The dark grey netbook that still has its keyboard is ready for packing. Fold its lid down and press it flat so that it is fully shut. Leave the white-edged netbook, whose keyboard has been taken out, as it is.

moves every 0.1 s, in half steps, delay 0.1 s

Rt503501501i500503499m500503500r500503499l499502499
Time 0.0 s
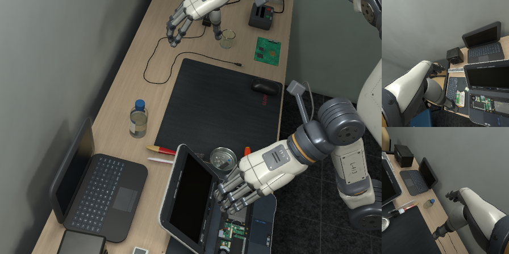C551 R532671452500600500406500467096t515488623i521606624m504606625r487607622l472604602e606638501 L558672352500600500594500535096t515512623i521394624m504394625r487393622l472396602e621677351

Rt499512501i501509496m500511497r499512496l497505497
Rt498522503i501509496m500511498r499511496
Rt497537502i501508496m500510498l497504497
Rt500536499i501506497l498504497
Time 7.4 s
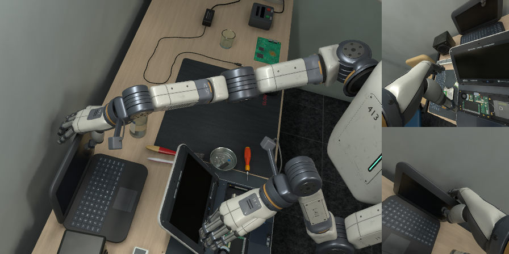C551 R474725401497600501402497517051t518552619i523617619m504620623r486618618l466617593e560681427 L558715352500600500594500535096t515512623i521394624m504394625r487393622l472396602e621719351

R499532503
R501530502502502508500
R501532504505502517500l499502498
R505534503508500525500i500501499l499504496
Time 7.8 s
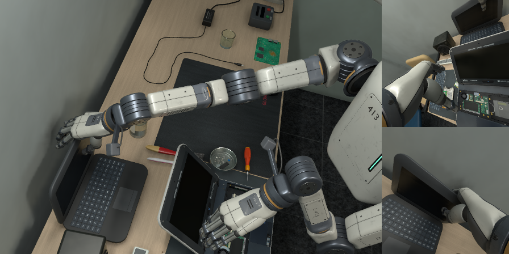C551 R472730402493600501402493517051t518552619i523618619m504620623r486618618l466617593e561682426 L558714352500600500594501535096t515512623i521394624m504394625r487393622l472396602e621719351

R509536503507500527500t501503499i499501499
R511536503507502521500t501507497i500501499l499504496
R509536503506502513500t502511496i500503498
R506534505504500507500t503515495i501504498
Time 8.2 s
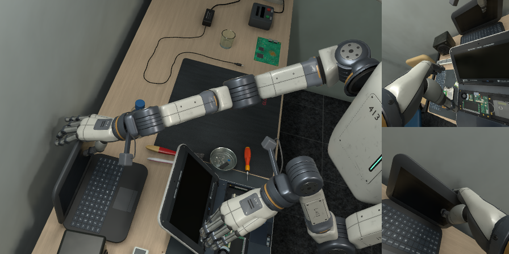C551 R472731401475597504405475517057t517547621i522619618m504620623r486618618l465621589e564692433 L558714352499600500594501535096t515512623i521394624m504394625r487393622l472396602e621719351

Rt504517494i502504497l499500500
Rt504518493i502501500l500498502
hold
R501534504505500503500
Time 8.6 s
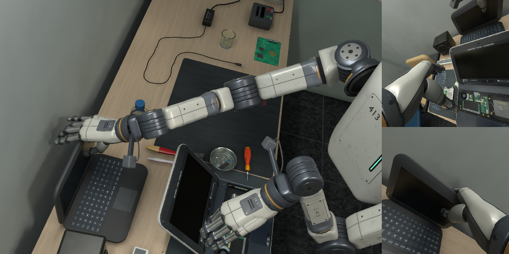C551 R473731401473596504405473517059t517549622i524626614m504620623r486618618l464620589e565694434 L558714352499600500594501535096t515512623i521394624m504394625r487393622l472396602e621719351

R508532504506502513500
R517530501507502521500
R533536498
R545540496504500505500
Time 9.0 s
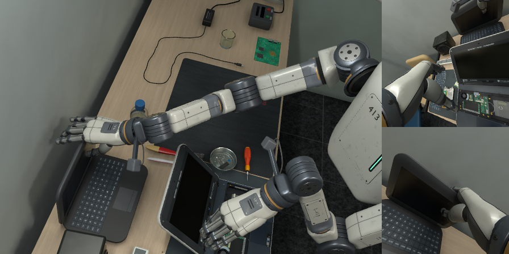C551 R475731401467594506407466517059t517550621i524627613m504620623r486618617l465620590e567698436 L558714352499600500594501535096t515512623i521394624m504394625r487393622l472396602e621719351

R553540494503500495500t500502497
R555540493500500485500t498494500
R548540493499500484500t496487502
R537536497500500485500t499495501r499499500e507510510
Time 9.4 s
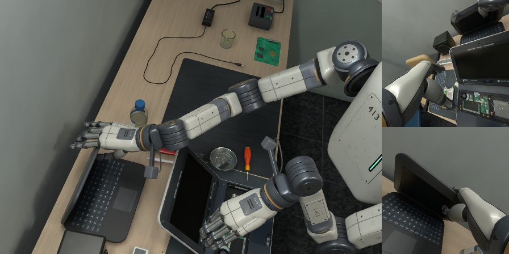C551 R484733399467594505407467517053t518555618i524626614m504620623r486618617l465620589e571703440 L558714352499600500594501535096t515512623i521394624m504394625r487393622l472396602e621719351

R518520498500500487500t501502500i501499501
R503502501498500488500
R500484500498498486500r500501500
R506466498496498482500i501499500
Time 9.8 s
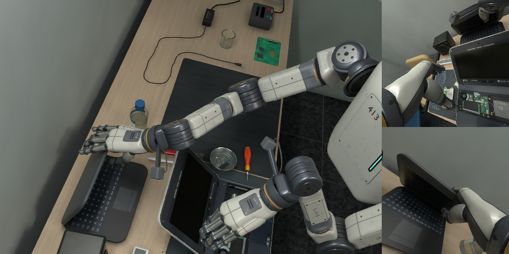C551 R488734398474596504405474517056t517551619i525625614m504620623r486617617l464619590e571704441 L558715352500600500594501535096t515512623i521394624m504394625r487393622l472396602e621720351

R518448496495500478500
R526440496497500476500r501500500
R528436495497498476500
R525438494497498478500
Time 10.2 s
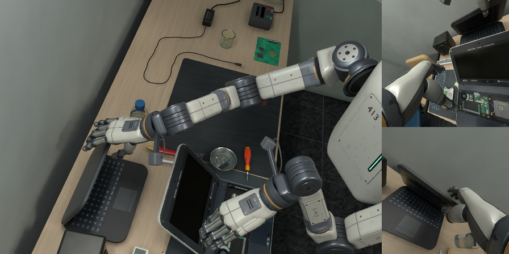C551 R492724398489599502402489517054t517552619i526624615m504620623r486618617l465619590e567698439 L558715352500600500594500535096t515512623i521394624m504394625r487393622l472396602e620719351

R520448496497500484500
R514462498499500490500
R508482499
hold
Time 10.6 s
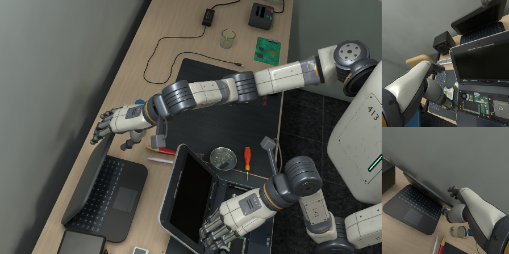C551 R497713397501600500401501517054t517552619i526624615m504620623r487618617l465619590e564692436 L558715352500600500594500535096t515512623i521394624m504394625r487393622l472396602e620719351

hold
R500500500
R500500500
Rt511504499i500504498m500502499
Rt531515491i501509494m500512495r499505497
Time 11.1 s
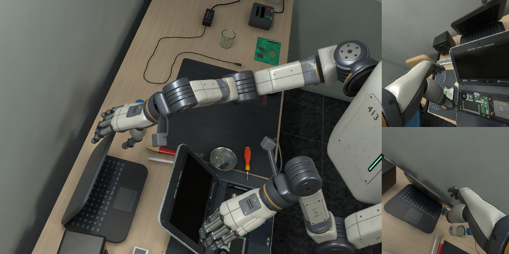C551 R497712397502600500401502517055t519553619i526625614m504620623r487618617l465619590e564692436 L558715352500600500594500535096t515512623i521394624m504394625r487393622l472396602e621719351

Rt541527479i501512490m500521490r498512493l498501499
Rt533536467i501514486m501524487r497519487l497502497
Rt507539463m501518487r497520484l496502497
Rt496526475m500510491r498514488l497502497
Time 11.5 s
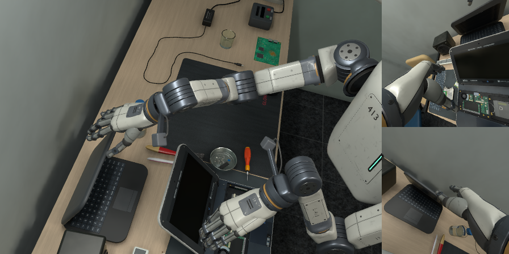C551 R497712397502600500401502517042t563583594i527636605m504644612r484634608l463620589e564692436 L558715352500600500594500535096t515512623i521394624m504394625r487393622l472396602e621719351

Rt497512487i500506493m500508492r499507493
Rt496504496i500504496m500505495r499503497
R499502498t497502499i500503496
R503506491i500503497l500499500
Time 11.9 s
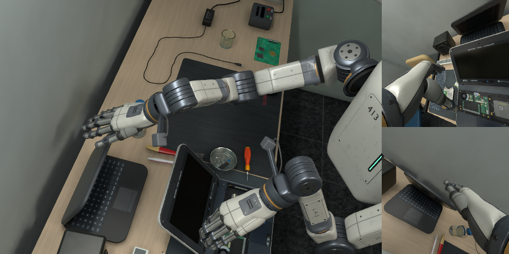C551 R497712396502600500401502517030t557603575i527642599m504653602r482645598l461621588e564692436 L558715352500600500594500535096t515512623i521394624m504394625r487393622l472396602e621719351

R506508486t499501499i500502497
Ri500501499
Rl499504495
R500500500
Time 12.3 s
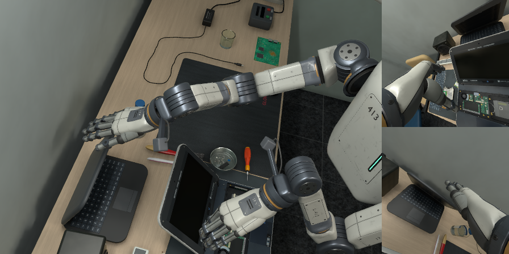C551 R498713394502600500401502517030t556604574i527644596m504653602r482645598l461618591e564693435 L558715352500600500594500535096t515512623i521394624m504394625r487393622l472396602e621719351

hold
R501502496
R504508486
R511516474499502498500
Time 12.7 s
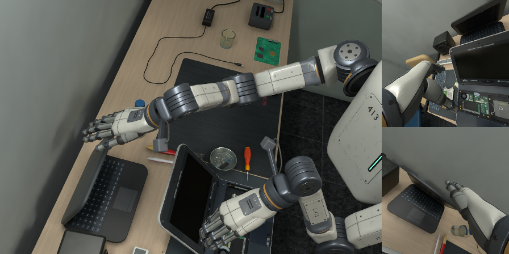C551 R498714393502600500401502517030t556604574i527644597m504653602r482645598l461620588e564693434 L558715352500600500594500535096t515512623i521394624m504394625r487393622l472396602e621719351

R514520464
R515522462499500498500i500500499
R515524460
R516526457i500500499
